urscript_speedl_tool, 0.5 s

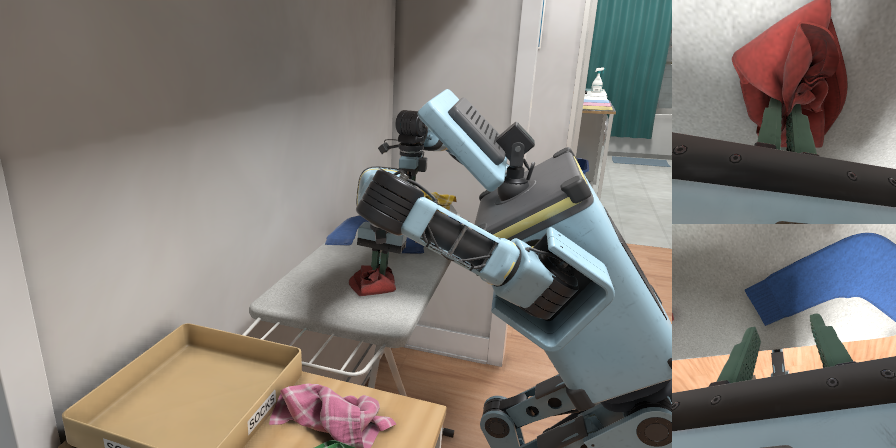R 208 434 1502, 0 100 0, 30 0 96, 55. L 103 558 1241, -6 100 3, -93 -7 37, 7. Base. Camera 1466, 0 33 95, 100 1 0

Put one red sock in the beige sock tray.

speedl(in_tool([0.000, 0.000, 0.000, 0.00, 0.00, 0.00]), a=5) # right
rq_move(127) # right
speedl(in_tool([0.000, 0.004, -0.051, 0.00, 0.00, 0.00]), a=5) # left
rq_move(245) # left
set_base([0.000, 0.000, 0.000])
